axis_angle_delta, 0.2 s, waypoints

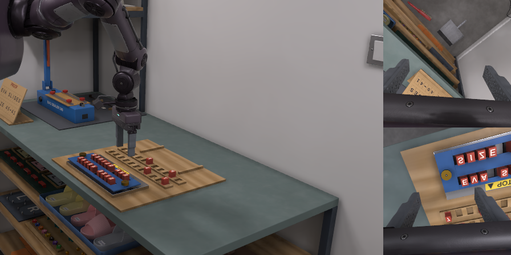R 109 -450 158, 0 0 -100, 79 61 0, 80. L 443 320 364, 0 0 -100, 0 100 0, 110. Base. Camera -1256 -801 683, 95 10 -31, 13 -99 5

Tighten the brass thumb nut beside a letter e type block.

right position: 0.0 0.0 0.8; rotation: 0.00 0.01 1.00 8.8; gripper: 8.0
left position: 0.0 0.0 0.0; rotation: -0.47 -0.87 -0.14 0.1
base: 0.0 0.0 0.0
